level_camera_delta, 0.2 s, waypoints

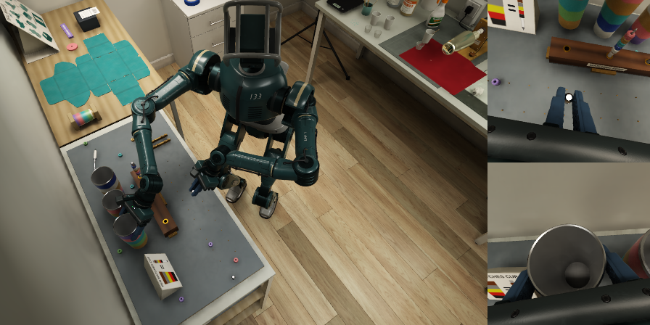R -429 1121 433, -52 70 -48, -68 -1 73, 83. L -201 1124 585, -55 79 -27, -46 -2 89, 13. Base. Camera 1287, -1 84 54, 100 1 0

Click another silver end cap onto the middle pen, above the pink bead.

R500505500500500500494 L500500500500500500487
